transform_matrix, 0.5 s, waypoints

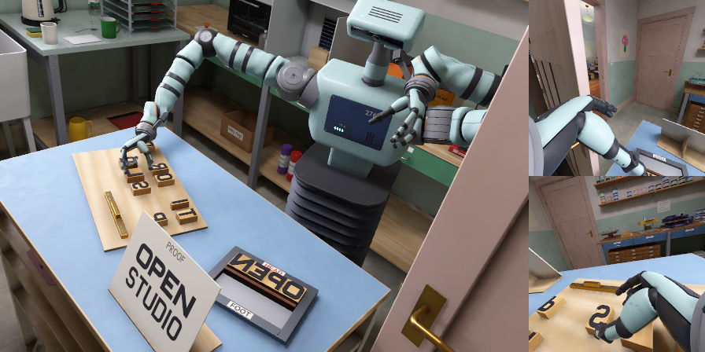R 487 -500 64, 46 69 -56, 83 -55 0, 39, tips 12 4 105, 13 74 105, 5 37 63. L 458 119 413, 52 -51 -69, -76 -64 -10, 81, tips 13 10 103, 18 -89 104, 3 -89 105. Base. Camera 1283 205 771, -78 -31 -55, -45 88 15
right matrix: 0.316 0.832 0.456 0.487 0.468 -0.554 0.688 -0.500 0.826 -0.004 -0.564 0.064; gripper: 0.039; thumb: 0.012 0.004 0.105; index: 0.013 0.074 0.105; middle: 0.005 0.037 0.063
left matrix: 0.388 -0.764 0.516 0.458 -0.577 -0.638 -0.511 0.119 0.719 -0.100 -0.688 0.413; gripper: 0.081; thumb: 0.013 0.010 0.103; index: 0.018 -0.089 0.104; middle: 0.003 -0.089 0.105
base: 0.000 0.000 0.000

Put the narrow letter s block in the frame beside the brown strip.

right matrix: 0.317 0.831 0.457 0.487 0.469 -0.556 0.686 -0.503 0.824 -0.004 -0.566 0.058; thumb: 0.013 0.004 0.105; middle: 0.005 0.037 0.062
left matrix: 0.388 -0.764 0.516 0.458 -0.577 -0.638 -0.510 0.119 0.719 -0.100 -0.688 0.413
